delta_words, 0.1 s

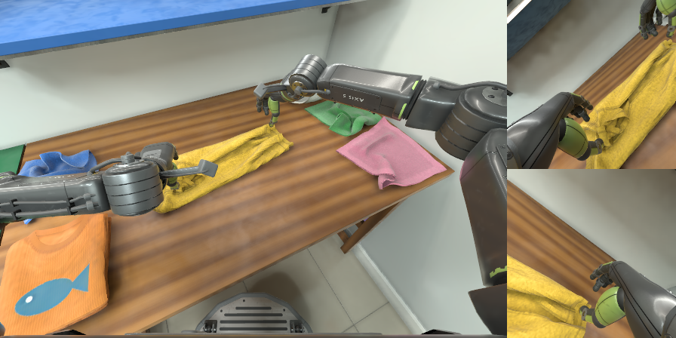R 44 424 537, -7 100 5, -42 -8 91, 46, tips 15 22 124, 21 94 125, 4 73 125, -13 91 121, -27 80 110. L -188 414 313, -6 97 23, 26 24 -94, 51, tips 15 -19 124, 21 -95 126, 4 -75 125, -12 -93 122, -27 -83 110. Base. Head 0 52. Camera 488, 0 78 62, 100 0 0

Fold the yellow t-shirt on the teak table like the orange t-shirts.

R up 6 tipright 1 close 1t500500500i500500500m499500500r500500500l500500500 L right 1 up 7 near 1 tipnear 1 tipright 1 close 1t501501500i500500500m500500500r500500500l500500500 B500500500 E501500
